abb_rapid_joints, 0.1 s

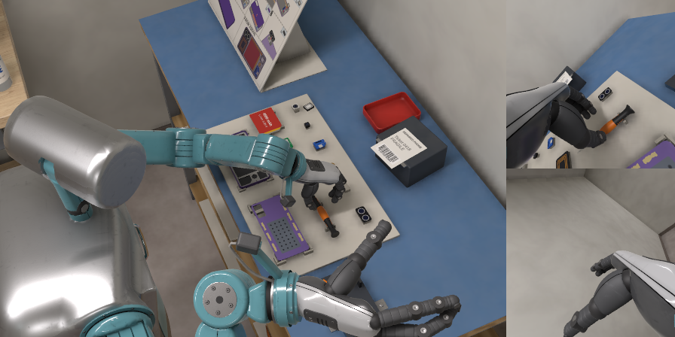R joints 4 103 62 124 47 -84 154, 439 -427 600, 98 15 15, 15 -99 -4, 96, tips 15 -12 123, 21 106 124, 4 106 125. L joints 60 12 -49 103 19 -102 51, 552 57 64, 0 0 -100, -100 0 0, 36, tips 15 -22 125, 21 -72 126, 4 -73 125. Torso joints 261. Base. Camera 171 -765 1305, 17 61 -78, 92 -38 -9
T_ROB_R: MoveAbsJ [4.3,103.2,61.6,123.9,47.2,-84.2,154.4], vmax, fine, tool0;
T_ROB_R: g_MoveTo 96.0;
T_ROB_R: Set_thumb [15.0,-12.0,123.1];
T_ROB_R: Set_index [21.2,105.6,124.3];
T_ROB_R: Set_middle [4.0,106.3,125.3];
T_ROB_L: MoveAbsJ [60.2,12.3,-48.7,103.0,18.8,-102.1,51.1], vmax, fine, tool0;
T_ROB_L: g_MoveTo 35.6;
T_ROB_L: Set_thumb [15.3,-21.7,124.7];
T_ROB_L: Set_index [21.1,-71.6,125.7];
T_ROB_L: Set_middle [4.2,-73.0,125.4];
Set_torso [261.4];
Set_base [0.0,0.0,0.0];

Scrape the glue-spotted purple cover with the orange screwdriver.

T_ROB_L: MoveAbsJ [58.7,12.8,-49.3,102.9,17.9,-100.6,51.4], vmax, fine, tool0;
T_ROB_L: g_MoveTo 28.0;
T_ROB_L: Set_thumb [15.3,-24.9,124.8];
T_ROB_L: Set_index [21.1,-68.5,125.7];
T_ROB_L: Set_middle [4.2,-70.0,125.4];
